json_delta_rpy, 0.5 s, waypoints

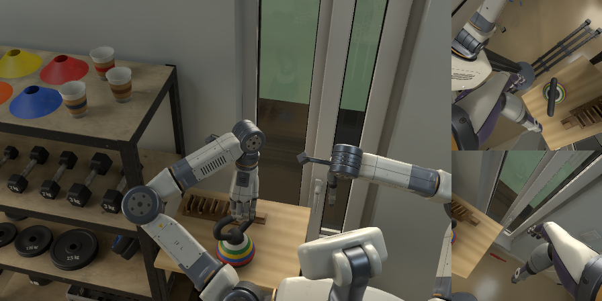R 448 50 390, 0 0 -100, 100 0 0, 96, tips 15 -12 123, 21 106 124, 4 106 125, -13 107 122, -28 104 102. L 399 301 340, 42 0 -91, 91 -2 42, 96, tips 15 12 123, 21 -105 124, 4 -106 125, -12 -107 122, -28 -105 102. Base. Camera -564 80 1408, 72 20 -67, 24 -97 -3

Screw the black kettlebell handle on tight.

{"done": true}
